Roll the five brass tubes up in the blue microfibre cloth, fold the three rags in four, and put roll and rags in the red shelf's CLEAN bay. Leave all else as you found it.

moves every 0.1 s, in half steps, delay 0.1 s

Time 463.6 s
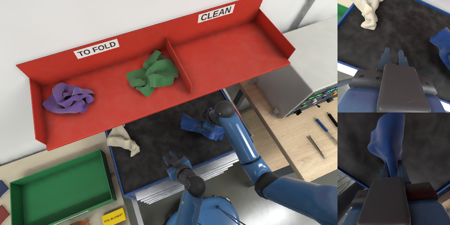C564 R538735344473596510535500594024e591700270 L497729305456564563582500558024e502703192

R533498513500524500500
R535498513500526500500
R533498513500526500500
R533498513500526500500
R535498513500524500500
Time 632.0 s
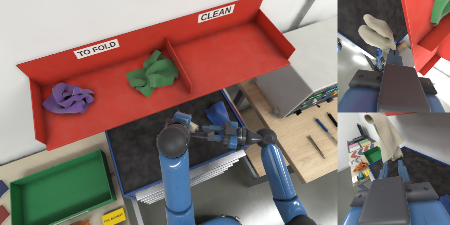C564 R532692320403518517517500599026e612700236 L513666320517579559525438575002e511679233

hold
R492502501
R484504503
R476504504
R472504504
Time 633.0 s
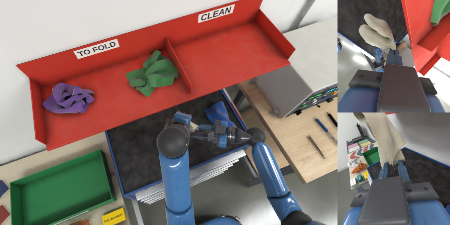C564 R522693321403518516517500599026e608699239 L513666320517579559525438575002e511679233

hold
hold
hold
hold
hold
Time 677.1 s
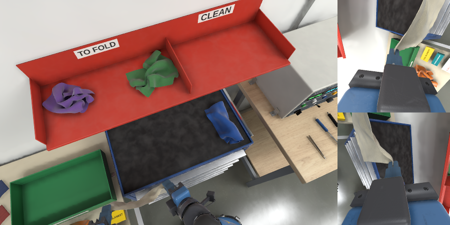C564 R497691270451567556474428564002e588698220 L448691250485568571526572436002e508703177

R498526504494500497500 L498526504494500497500
R493520517496500498500 L493520517
R489514529496500500500 L488514527496500498500
R485510535496500498500 L485510535
R485508539 L483508540498500500500
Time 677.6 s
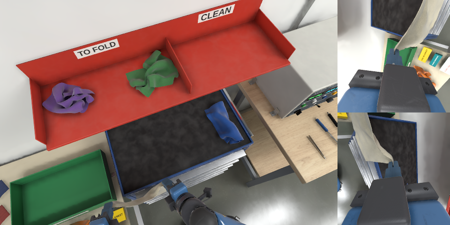C564 R496697274453571553472431567002e588698221 L447698253487572568528569433002e508703178

R485512537498500500500 L485512537498500500500
R487516535498500500500 L485516535498500498500
R487522533 L487522533
R487528533 L487526531
R487530531 L487530531
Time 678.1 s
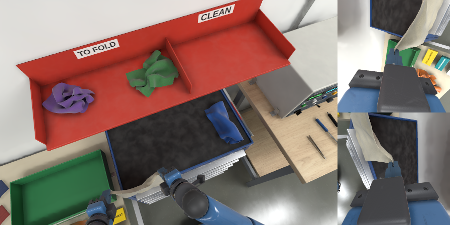C564 R491702284453572551472433569002e584696226 L442702264488573567529567431002e503702183

R489530531 L489532531
R489532529 L489534529500500502500
R490536525502500502500 L490536525502500502500
R492538523504500502500 L492536523504500502500
R494538521504500502500 L494538519504500502500
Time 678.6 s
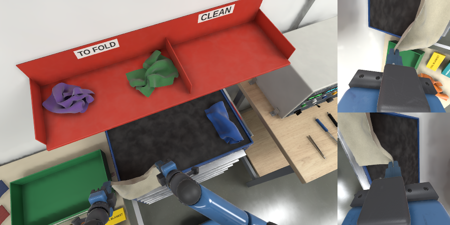C564 R488711293453572552472433568002e583695229 L439711273488573567528568432002e502701185

R495530514 L493532515
R497524510502500502500 L495522510502500502500
R497512506 L497510506
L500504500
hold
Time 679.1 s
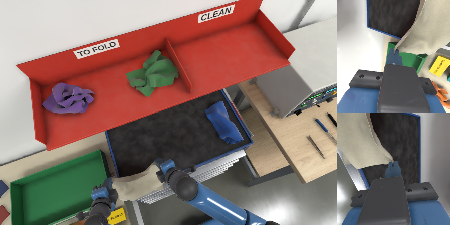C564 R486719297452570553473430566002e584695229 L437719276487571569527570434002e502701185

hold
hold
hold
hold
hold
R498500504 L499500506
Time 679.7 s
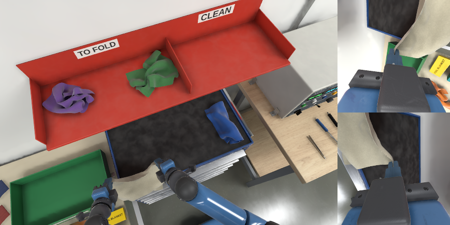C564 R486719297452570553473430566002e584695229 L437719276487571569527570434002e502701185

R497500510 L495500512
R494500519 L493500517
R492500523 L494500521
R492500523 L492500523
R492502521 L492500523
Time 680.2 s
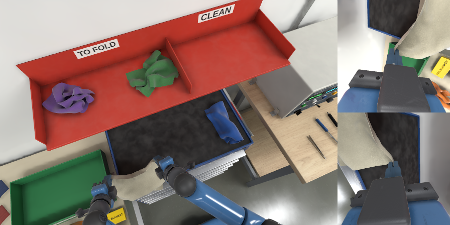C564 R485719300452570553473430566002e582694231 L436719280487571569527570434002e500700188

R492500521 L492500523
R494500521 L492500521
R493500517 L493500517
R495500512 L495500512
L497500506
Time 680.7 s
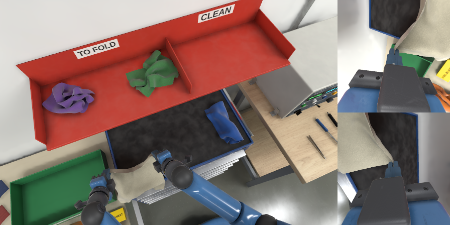C564 R483720306452570553473430566002e579691235 L434720286487571569527570434002e497699192

L500500502
hold
hold
R500500500
hold
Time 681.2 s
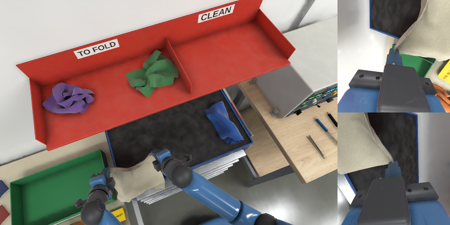C564 R483720307452570553473430566002e579691235 L433720287487571569527570434002e496698193

hold
R500498500
R498500502 L498500502
R497502506 L497502506
R495506512 L495506512
R494510519 L494508519
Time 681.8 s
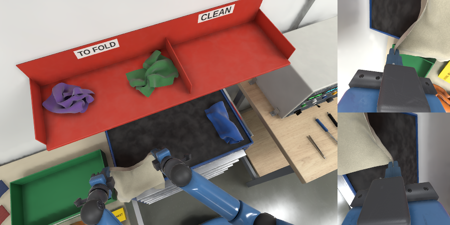C564 R482720308452570553473430566002e578690236 L433720288487571569527570434002e496698193

R492510523 L492510521
R492510523 L492512521
R492510521 L492510521
R492510519 L492508521
R492510521 L492510521
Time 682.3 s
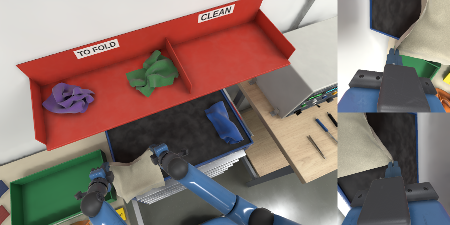C564 R479723314452570553473431566002e575687239 L430723294487571569527570434002e493696197

R492510521 L492510521
R494510519 L492510519
R493506515 L495508514
R495504509 L497502508
hold
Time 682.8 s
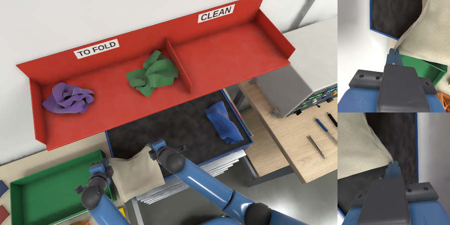C564 R477726319452570553473430566002e572684243 L428726299487571569527570434002e491694200

R502498500 L500500498
hold
hold
hold
hold
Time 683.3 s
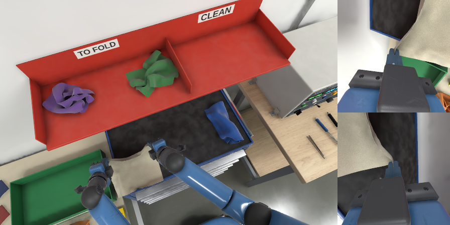C564 R477726319452570553473430566002e572684243 L428726299487571569527570434002e490694201

hold
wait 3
R500500500
hold
R503498492 L503498492
R508496479 L508496481
